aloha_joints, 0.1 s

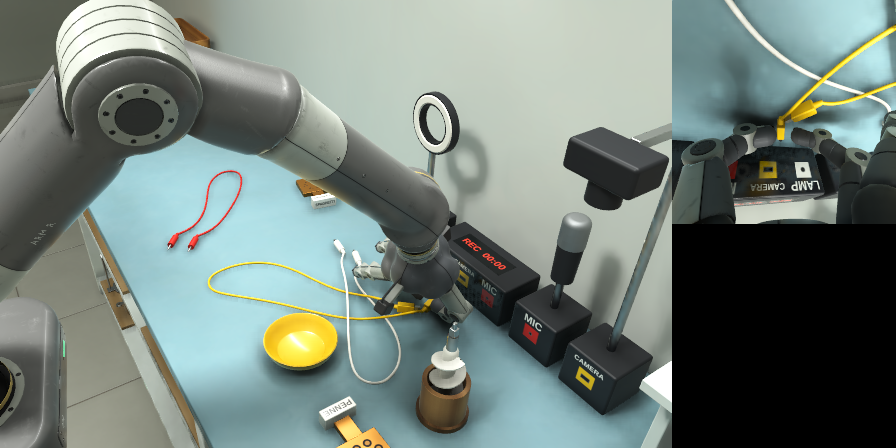R joints 20 39 26 99 -7 31 -125, 714 73 15, 32 27 -91, -44 89 11, 17, tips 0 -21 158, 30 125 156, 0 19 160, -30 124 157. Torso joints 621. Base. Camera 317 -576 689, 28 77 -57, 94 -34 0
[0.342, 0.678, 0.449, 1.725, -0.121, 0.534, -2.188, 0.11, 0.000, -0.021, 0.158, 0.030, 0.125, 0.156, 0.000, 0.019, 0.160, -0.030, 0.124, 0.157, 0.621, 0.000, 0.000, 0.000]

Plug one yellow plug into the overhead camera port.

[0.370, 0.657, 0.475, 1.727, -0.090, 0.562, -2.176, 0.11, 0.000, -0.020, 0.158, 0.030, 0.124, 0.156, 0.000, 0.019, 0.160, -0.030, 0.125, 0.157, 0.621, 0.000, 0.000, 0.000]
